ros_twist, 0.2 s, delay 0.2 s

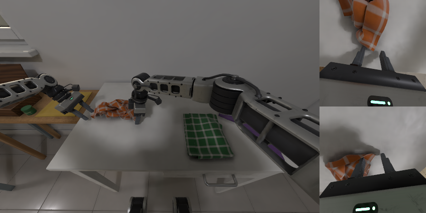R 466 118 168, -6 23 -97, -97 -23 0, 46. L 491 378 167, -5 -47 -88, -100 10 0, 43. Base. Head 0 45. Camera 122 0 593, 71 0 -71, 0 -100 0

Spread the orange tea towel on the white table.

right_twist: {linear: {x: 0.012, y: 0.003, z: -0.018}, angular: {x: 0.00, y: 0.00, z: 0.05}}
right_gripper: {position: 0.033}
left_twist: {linear: {x: 0.014, y: -0.008, z: -0.014}, angular: {x: 0.00, y: 0.00, z: 0.00}}
left_gripper: {position: 0.032}
cmd_vel: {linear: {x: 0.000, y: 0.000}, angular: {z: 0.00}}
head: {pan: 0.00, tilt: 0.00}
